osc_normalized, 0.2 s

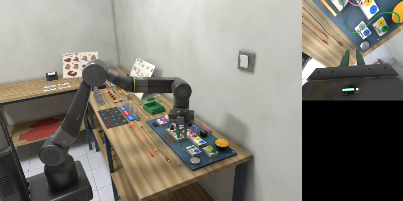R 581 -303 939, 0 -1 -100, 73 -68 0, 20. Base. Camera 52 -1012 1483, 44 81 -38, 87 -49 -6

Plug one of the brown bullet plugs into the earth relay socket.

[-0.081, 0.129, -0.044, -0.203, 0.132, 0.342, 0.63, 0.000, 0.000, 0.000]
